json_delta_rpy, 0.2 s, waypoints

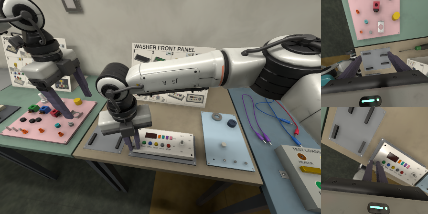R 363 104 49, 0 0 -100, 28 -96 0, 13. L 462 305 148, 0 0 -100, 99 -10 0, 101. Base. Camera 151 3 451, 71 3 -70, 4 -100 0

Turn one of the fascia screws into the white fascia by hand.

{"right": {"position": {"x": -0.2, "y": 0.0, "z": -0.2}, "rotation": {"roll": -0.1, "pitch": -0.5, "yaw": 26.5}}, "left": {"position": {"x": -0.1, "y": -0.1, "z": -0.2}}}
